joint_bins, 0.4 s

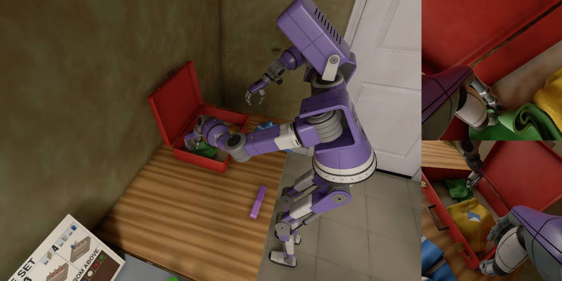R joints 29 94 -30 138 56 -41 37, 361 -264 203, -1 0 -100, 92 40 -1, 37, tips 15 21 124, 21 72 125, 4 73 125, -12 73 121. L joints 78 12 -76 58 36 -58 53, 615 27 50, -10 0 -100, -99 3 10, 2, tips 9 -32 125, 26 -46 124, 4 -52 127, -12 -48 122. Torso joints 484. Base. Camera 149 926 1009, 28 -68 -67, -94 -35 -3

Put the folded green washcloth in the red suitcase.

128 128 128 128 128 128 128 98 128 128 128 128 128 128 128 128 128 128 128 128 129 123 129 115 130 134 122 0 128 128 128 128 128 128 128 128 128 128 128 128 128 128 128 128
